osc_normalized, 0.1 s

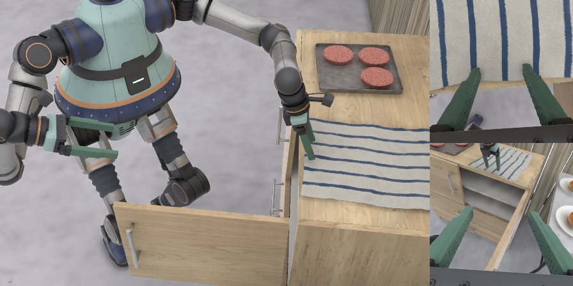R 415 -219 1055, 37 84 -41, 92 -39 2, 80. L 572 273 857, 25 24 -94, 70 -71 0, 60. Camera 1186 -494 1800, -58 42 -70, 60 80 -2

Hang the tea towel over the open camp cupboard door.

[0.000, 0.000, 0.000, 0.000, 0.000, 0.000, -1.00, 0.000, 0.002, -0.015, 0.000, 0.000, 0.000, -0.50]
